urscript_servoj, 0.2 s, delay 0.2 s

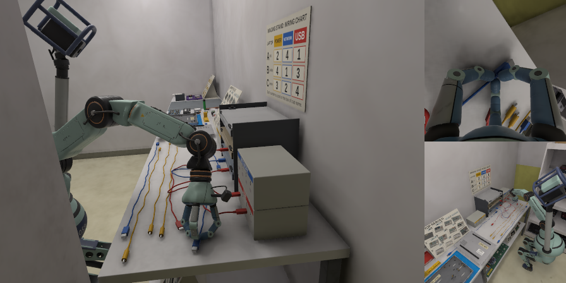R joints 29 40 59 -25 64 147, 530 -420 4, -13 -49 -86, -95 -19 25, 7, tips 0 -10 132, 12 8 130, -8 5 132. Torso joints 48. Base. Camera 536 -974 448, 8 95 -31, 99 -10 -6
servoj([0.5064, 0.6926, 1.0289, -0.4427, 1.1233, 2.5700])
rq_move(243)
set_thumb([0.000, -0.010, 0.132])
set_index([0.012, 0.008, 0.130])
set_middle([-0.008, 0.005, 0.132])
set_torso([0.048])
set_base([0.000, 0.000, 0.0000])

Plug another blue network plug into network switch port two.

servoj([0.5107, 0.6773, 1.0099, -0.4323, 1.1551, 2.5484])
rq_move(255)
set_thumb([0.000, -0.007, 0.131])
set_index([0.009, 0.005, 0.129])
set_middle([-0.004, 0.003, 0.129])
set_base([0.000, 0.000, 0.0001])
